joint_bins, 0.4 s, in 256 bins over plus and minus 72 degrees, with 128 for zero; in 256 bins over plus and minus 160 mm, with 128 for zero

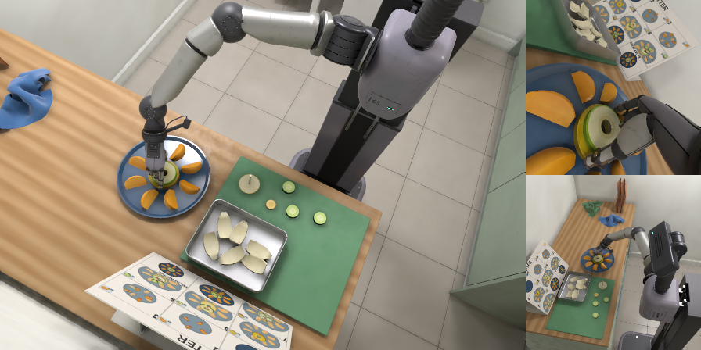R joints 114 67 14 65 4 -35 -90, 481 -475 33, 2 1 -100, 91 42 2, 56, tips 13 -7 104, 13 86 105, 5 37 60, -8 34 54. Torso joints 829. Base. Camera 801 -94 1016, -42 -11 -90, -44 89 10

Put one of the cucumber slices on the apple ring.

142 129 118 133 122 127 134 180 128 127 128 128 128 127 128 127 129 128 128 129 128 128 128 128
